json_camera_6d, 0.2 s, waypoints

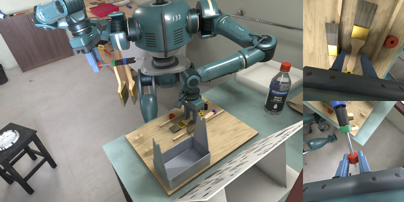R -186 -120 720, 25 79 55, -17 60 -78, 23. L 176 77 921, 12 79 61, -53 -46 71, 39. Base. Camera 1433, -13 -79 -61
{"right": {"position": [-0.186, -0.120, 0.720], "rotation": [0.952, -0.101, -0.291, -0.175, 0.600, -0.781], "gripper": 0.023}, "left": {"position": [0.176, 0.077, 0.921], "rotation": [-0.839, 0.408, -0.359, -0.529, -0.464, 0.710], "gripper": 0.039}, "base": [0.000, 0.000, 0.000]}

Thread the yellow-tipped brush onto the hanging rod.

{"right": {"position": [-0.186, -0.120, 0.720], "rotation": [0.951, -0.104, -0.293, -0.175, 0.600, -0.781], "gripper": 0.000}, "left": {"position": [0.176, 0.077, 0.921], "rotation": [-0.840, 0.408, -0.359, -0.529, -0.464, 0.710], "gripper": 0.001}, "base": [0.000, 0.000, 0.000]}
